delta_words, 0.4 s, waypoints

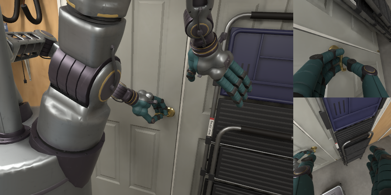R 297 247 827, 43 71 55, 73 8 -68, 202, tips 0 -119 232, 37 117 234, 0 116 235, -37 116 235. L 107 548 1176, 69 57 45, -21 75 -63, 7, tips 0 14 230, 37 -4 231, 0 -21 237, -37 -11 234. Camera 1515, 2 35 94, 100 -4 0

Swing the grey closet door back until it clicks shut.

R left 1 up 1 near 1t500500500i500500500m500500500r500500500 L left 7 up 6 near 5 tipaway 0 open 4t500502500i500496500m500497499r500497500
